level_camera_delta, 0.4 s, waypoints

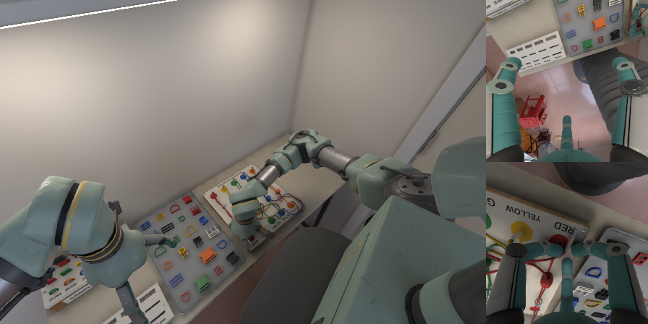R 3 760 342, 1 100 0, -87 1 -49, 16, tips 0 -16 132, 14 8 132, -13 8 132. L -207 467 135, 0 100 0, 62 0 78, 142, tips 0 82 147, 71 -41 147, -71 -41 147. Base. Camera 1537, 0 73 69, 100 1 0

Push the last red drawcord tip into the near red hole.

R497499503500502501499t500500500i500500500m500500500 L500500500
